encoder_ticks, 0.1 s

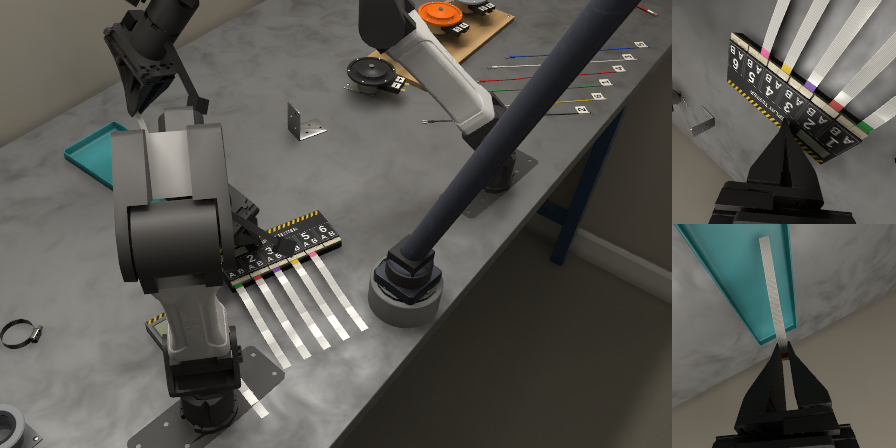R joints 40 45 48 53 89 39, 469 88 122, 42 38 -82, -12 92 36, 10. L joints 36 -16 146 24 70 41, 206 88 31, 14 -52 -84, 3 85 -52, 0. Camera -344 552 795, 46 -53 -71, -73 -68 4
2509,2557,2590,2652,3065,2491,10,2460,1865,3710,2318,2846,2518,0

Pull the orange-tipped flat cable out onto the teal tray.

2499,2584,2562,2641,3060,2500,7,2460,1865,3710,2318,2846,2518,0
